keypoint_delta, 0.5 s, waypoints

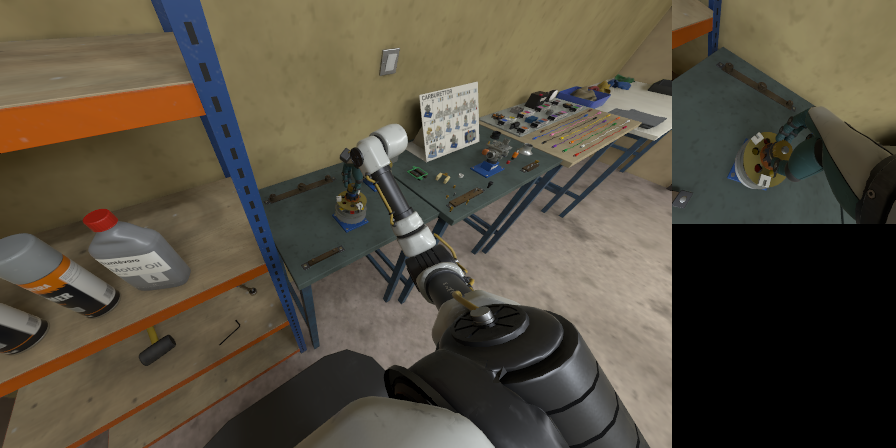R 57 453 585, -6 100 -3, -44 0 90, 27, tips 15 25 124, 24 64 126, 6 71 126, -10 40 66, -21 39 59. Base. Head -31 46. Camera 611, 1 73 68, 100 -1 0

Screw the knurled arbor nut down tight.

R501500500481500517513500486t503527491i498486496m499484494r500500495l500500497
